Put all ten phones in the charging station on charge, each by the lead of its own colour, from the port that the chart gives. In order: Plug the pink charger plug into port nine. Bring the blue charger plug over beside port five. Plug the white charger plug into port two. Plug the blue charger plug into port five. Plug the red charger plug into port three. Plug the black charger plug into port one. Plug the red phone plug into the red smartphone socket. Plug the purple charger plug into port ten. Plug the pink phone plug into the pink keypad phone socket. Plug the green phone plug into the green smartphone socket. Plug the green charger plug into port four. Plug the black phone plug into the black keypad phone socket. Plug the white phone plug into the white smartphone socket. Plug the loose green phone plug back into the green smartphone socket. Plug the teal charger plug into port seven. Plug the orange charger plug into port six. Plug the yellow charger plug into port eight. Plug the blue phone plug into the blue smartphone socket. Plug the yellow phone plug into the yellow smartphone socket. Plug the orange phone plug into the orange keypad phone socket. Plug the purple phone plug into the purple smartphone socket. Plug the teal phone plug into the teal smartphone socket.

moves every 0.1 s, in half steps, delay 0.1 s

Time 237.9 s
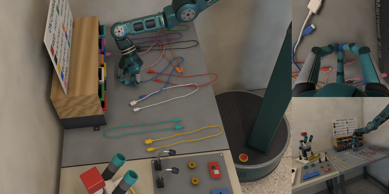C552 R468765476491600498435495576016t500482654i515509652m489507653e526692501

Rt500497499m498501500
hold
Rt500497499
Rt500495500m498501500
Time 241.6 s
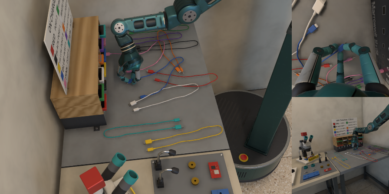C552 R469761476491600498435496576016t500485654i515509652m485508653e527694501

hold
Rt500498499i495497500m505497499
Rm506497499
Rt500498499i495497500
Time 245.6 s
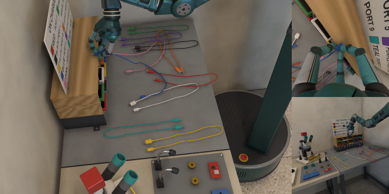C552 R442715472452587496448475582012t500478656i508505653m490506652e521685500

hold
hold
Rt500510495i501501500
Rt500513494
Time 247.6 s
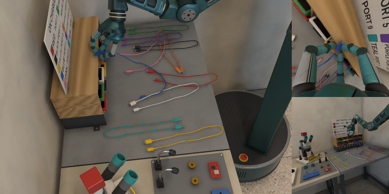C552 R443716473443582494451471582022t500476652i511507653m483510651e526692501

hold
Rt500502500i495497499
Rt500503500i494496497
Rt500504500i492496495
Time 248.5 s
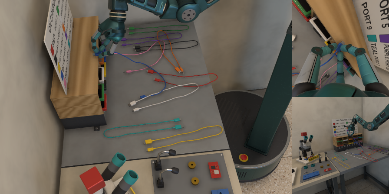C552 R443716473443582494450471582012t500482655i508504652m486508653e526692501

Rt500507496i497498499
hold
hold
hold
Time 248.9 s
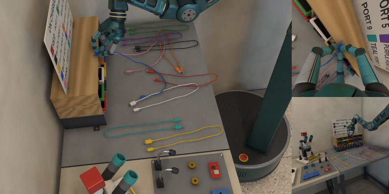C552 R443716473443582494450471582011t500483654i507504652m486508654e526692501

hold
R499500502
R503492503500502500500
R514492502499500504500t500501499i502501501
R529496502499500510500t500500498i505503502m507496497
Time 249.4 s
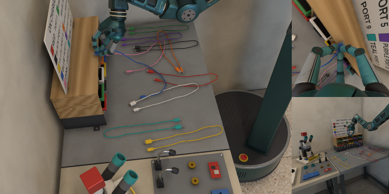C552 R444715473442581494451471582010t500484653i506504651m485509655e527693501

R539504503498500522500t500500497i507504503m508495496
R541514503497500534500i503502501
R531532502495500546500t500506497i499499500
R518546501495500555500t500509497m506497497
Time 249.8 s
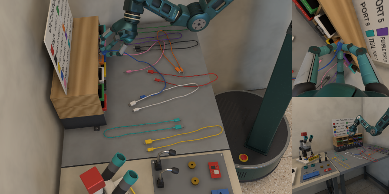C552 R451717474425565492459463583012t500482652i511507654m489506653e542709503

R510550501496500559500
R504544501494500557500t500501502i498499499
R486526498496500536500i497498498
R468510495t500501502i498499498
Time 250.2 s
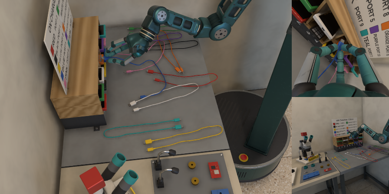C552 R450725473406533491475453585009t500482654i508505652m490506653e561721506

R469500493t500504500i500500499
R482498497t500506498i501501501m505497497
R496494499t500508495
R504488501
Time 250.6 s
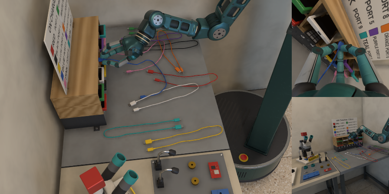C552 R447725473406534491475453585009t500483654i509505652m490506653e557719505

R506486502
R506486502
R506486502
R506486500
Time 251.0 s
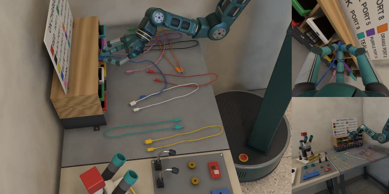C552 R448722473406534491475453585009t500484652i509505653m490506653e557719505

R504486499
R504486501
R502490501
hold
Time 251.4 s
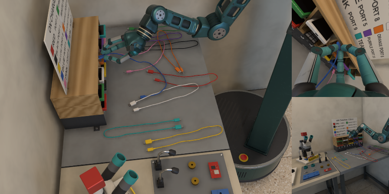C552 R449719473406534491475453585008t500485652i509505653m489506653e557719505

R504502499
R506504500
R506504502
hold
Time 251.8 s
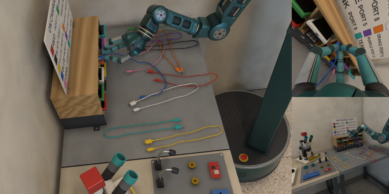C552 R450720473406534491475453585008t500485652i509505653m489506653e558720505

hold
hold
R520516502
R536534504
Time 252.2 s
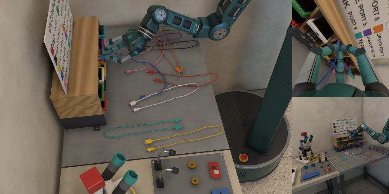C552 R451721473406534491475453585008t500486652i509505653m489506653e560720505

R534560503501500498500
R522580502499498496500
R510594501
R501598502501500496500
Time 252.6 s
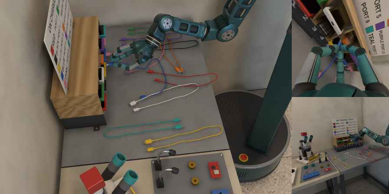C552 R456737474407535490473454585007t500487651i509505653m489506653e568724507

R498596501501502496500
R494588498502502494500
R486570498502500492500
R478548498500500494500
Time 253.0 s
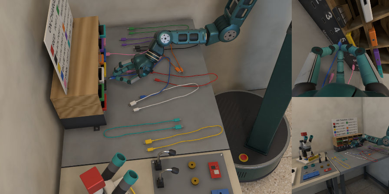C552 R455755474408539491472454584007t500487651i509505653m490506653e567724507

R484526500499500496500
R494510500501500498500
hold
hold
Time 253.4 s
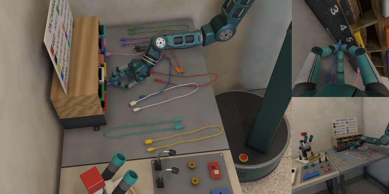C552 R452759474409541491471454584007t500487651i509505653m490506653e565723506

R500498500
hold
hold
R498500501
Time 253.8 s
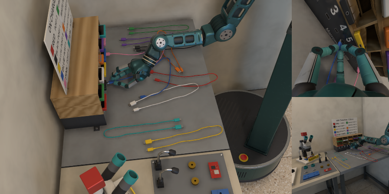C552 R452759474409541491471454584007t500487651i509505653m490506653e564723506

hold
hold
hold
Rt500495502i498499500m508496497
Rt500493503
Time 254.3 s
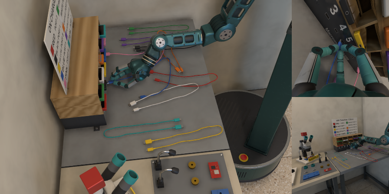C552 R452759474409541491471454584007t500486651i509505653m490506653e564722506

Rt500493503
Rt500499500m503498498
Rt500503499
Rt500504498
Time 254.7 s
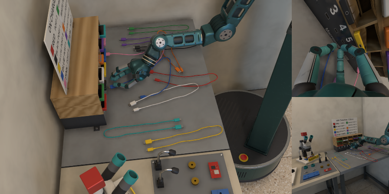C552 R452759474409541491471454584007t500481654i509505654m495503650e564722506

hold
hold
hold
hold
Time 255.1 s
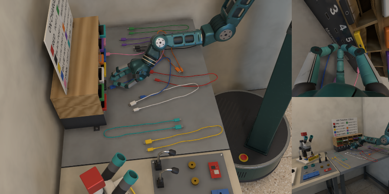C552 R452759474409541491471454584004t500484652i509505654m496502650e564722506

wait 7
R512488501t500502500i503502499m492505502
R524476503501500498500
R528472510502500486500m493504502
R524472519503500474500
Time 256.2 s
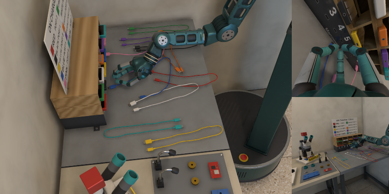C552 R456755475411544491469455584010t500486652i511507653m489507652e567724507

R520472526503500468500
R518476526502500469500
R512486516502500480500
R505494505
